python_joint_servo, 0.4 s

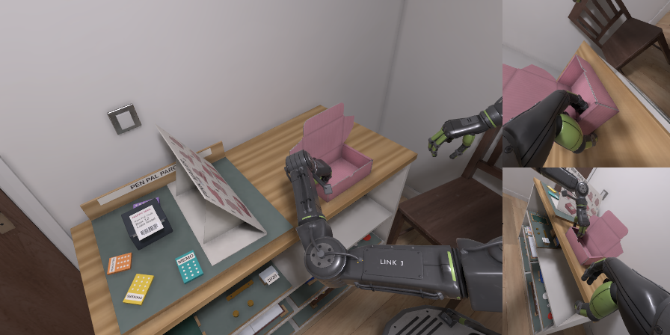R joints 42 70 -37 137 72 -59 16, 384 -172 129, 14 13 -98, 69 69 19, 40, tips 15 19 124, 24 74 125, 7 74 126, -10 40 66, -22 39 60. L joints 62 38 -56 76 91 -66 -64, 586 172 38, 26 0 -97, -10 99 -3, 39, tips 15 -20 125, 24 -74 125, 7 -74 125, -10 -41 63, -22 -40 57. Torso joints 384. Base. Camera 29 669 785, 68 -32 -66, -51 -85 -12
right.servo_j([0.734, 1.222, -0.639, 2.400, 1.257, -1.036, 0.284])
right.gripper.move(0.040)
right.move_thumb(0.015, 0.019, 0.124)
right.move_index(0.024, 0.074, 0.125)
right.move_middle(0.007, 0.074, 0.126)
right.move_ring(-0.010, 0.040, 0.066)
right.move_little(-0.022, 0.039, 0.060)
left.servo_j([1.087, 0.670, -0.982, 1.320, 1.585, -1.154, -1.117])
left.gripper.move(0.039)
left.move_thumb(0.015, -0.020, 0.125)
left.move_index(0.024, -0.074, 0.125)
left.move_middle(0.007, -0.074, 0.125)
left.move_ring(-0.010, -0.041, 0.063)
left.move_little(-0.022, -0.040, 0.057)
torso.move(0.384)
base.move(0.000, 0.000, 0.000)

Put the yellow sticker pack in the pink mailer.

right.move_thumb(0.015, 0.020, 0.124)
right.move_ring(-0.010, 0.040, 0.067)
right.move_little(-0.021, 0.039, 0.060)
left.servo_j([1.091, 0.665, -0.983, 1.321, 1.582, -1.155, -1.110])
left.move_index(0.023, -0.074, 0.125)
left.move_ring(-0.010, -0.041, 0.065)
left.move_little(-0.021, -0.039, 0.059)
